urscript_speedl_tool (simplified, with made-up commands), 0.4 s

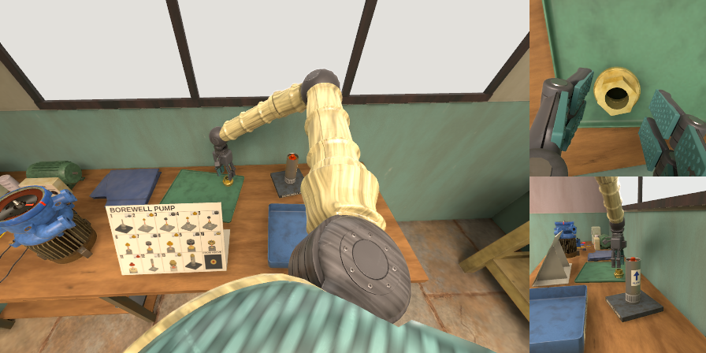R -202 762 776, 1 100 0, -89 0 45, 57. Base. Head -55 45. Camera 849, 0 71 70, 100 0 0

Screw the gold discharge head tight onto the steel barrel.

speedl(in_tool([-0.011, -0.002, 0.006, 0.00, 0.00, 0.00]), a=5)
rq_move(124)
set_base([0.000, 0.000, 0.000])
set_head([0.00, 0.00])
